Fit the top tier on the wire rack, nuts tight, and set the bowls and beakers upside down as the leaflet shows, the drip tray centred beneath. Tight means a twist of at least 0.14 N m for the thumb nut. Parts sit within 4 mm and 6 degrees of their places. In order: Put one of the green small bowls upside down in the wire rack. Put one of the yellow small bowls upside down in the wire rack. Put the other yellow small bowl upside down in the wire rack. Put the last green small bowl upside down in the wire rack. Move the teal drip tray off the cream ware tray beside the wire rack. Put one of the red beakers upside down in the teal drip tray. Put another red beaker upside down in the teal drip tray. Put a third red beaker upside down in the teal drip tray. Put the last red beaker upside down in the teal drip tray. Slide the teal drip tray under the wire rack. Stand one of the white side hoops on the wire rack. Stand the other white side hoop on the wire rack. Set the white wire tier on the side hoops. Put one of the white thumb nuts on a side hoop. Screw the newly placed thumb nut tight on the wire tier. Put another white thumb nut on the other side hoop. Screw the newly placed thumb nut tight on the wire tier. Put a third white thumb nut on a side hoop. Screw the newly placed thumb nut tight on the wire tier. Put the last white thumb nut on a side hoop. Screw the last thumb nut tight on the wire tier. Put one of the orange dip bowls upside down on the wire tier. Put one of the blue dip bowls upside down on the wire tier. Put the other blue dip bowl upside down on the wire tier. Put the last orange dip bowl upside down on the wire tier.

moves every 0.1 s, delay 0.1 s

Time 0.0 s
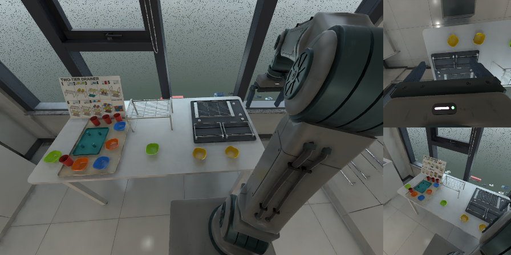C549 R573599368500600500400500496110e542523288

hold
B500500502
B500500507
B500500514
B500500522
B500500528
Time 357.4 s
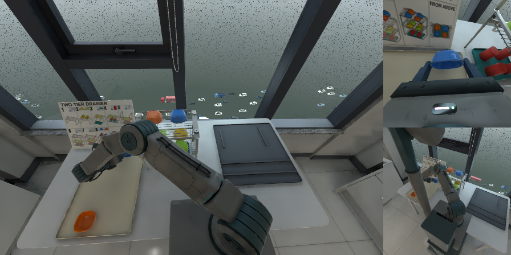C549 R404680363520555581598481489081e460592323

R498510502513507519500
R498509501509505514500
R500509501505503508500
R500509500
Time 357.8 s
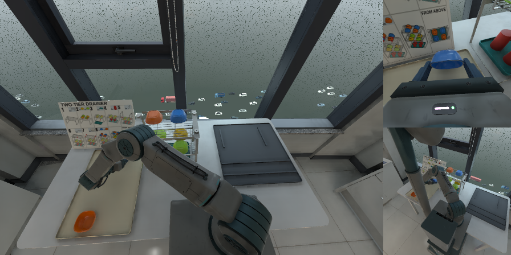C549 R404684364516549586598500482081e458595321

R500508498498500501500
R500507496496500501500
R499506494492500501500
R498507491489500502500
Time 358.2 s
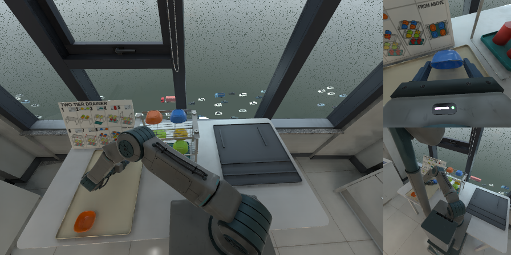C549 R403687362515556582598500481081e458596322

R499510490487500502500
R499512491487500502500
R499511493487500503500
R499511494487500503500
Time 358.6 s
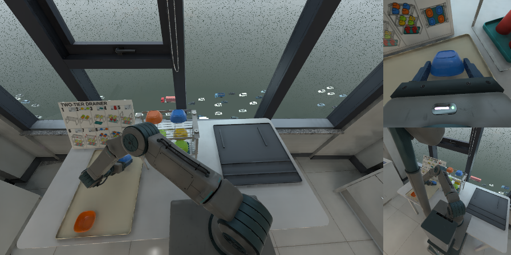C549 R403691358514569571598500481081e462595326

R499509496489500502500
R499508497492500501500
hold
hold
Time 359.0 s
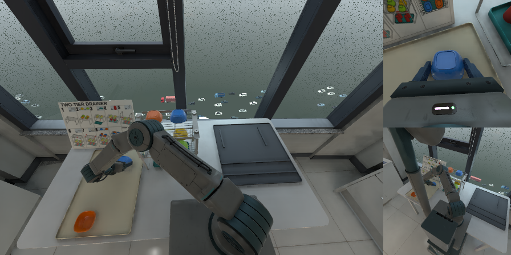C549 R402695357512577563598500481081e464596329

hold
R501493500e504496503
R501484500e506491504
R501472501501498499500
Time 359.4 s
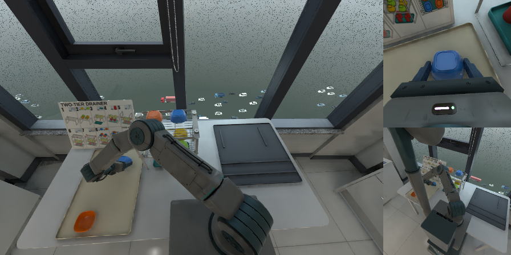C549 R403692357512577563598500481081e465594330

R501462501502494497500
R503450501503491494500
R504441502504488493500
R505436502506486492500
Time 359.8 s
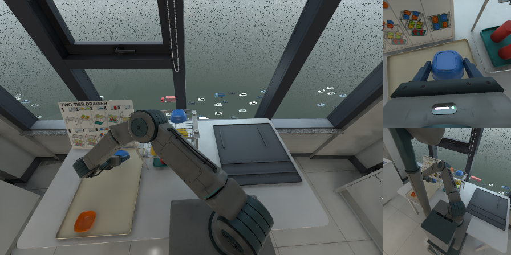C549 R404668358509572569600492496081e470580329

R506435502507485490500
R508436500507484490500
R511436499507484491500
R516437498508486492500
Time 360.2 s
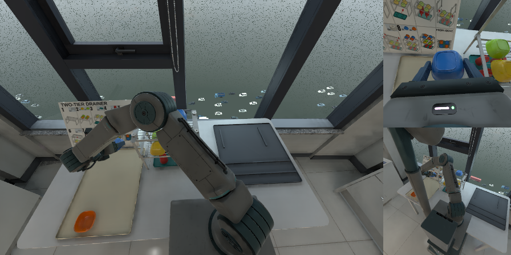C549 R407644358502565576597479515081e480560323

R520439497507489494500e535458485
R528445496506492498500e542458483
R537450495505495502500e547457478
R547461495503499506500
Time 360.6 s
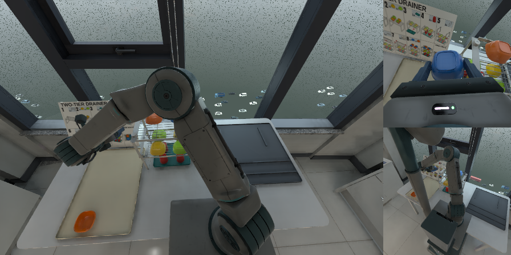C549 R421618355493557582593474526081e497542315

R554474496501503510500
R559488500500507512500
R560498504499509513500
R552505506498508512500
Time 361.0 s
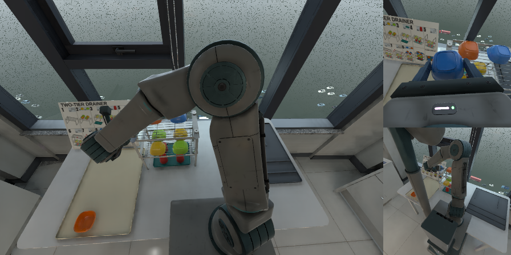C549 R443614356491556583598489518081e517528300

R542508508498507509500
R528509507499505506500
R517508506500503504500
R509505503500502502500
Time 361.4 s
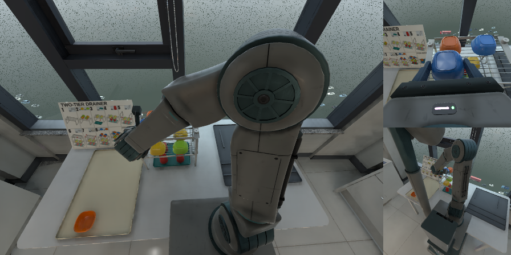C549 R457618358491556583599500511081e523524292

R504502502
hold
hold
hold
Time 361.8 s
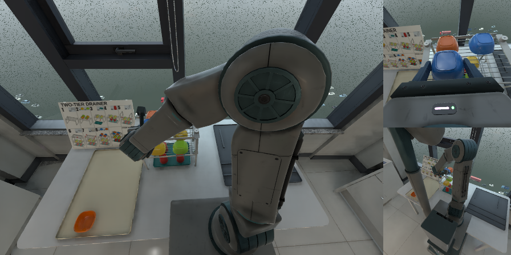C549 R458618359491556583599501510081e523525293

R499507501498500500500
R499513503496500500500
R499516505496501501500
R500514504497501501500
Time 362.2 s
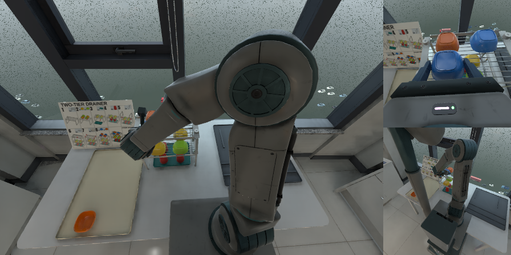C549 R457623360491559580600501510081e522526297

R500512502
R500509500
R500506500
hold
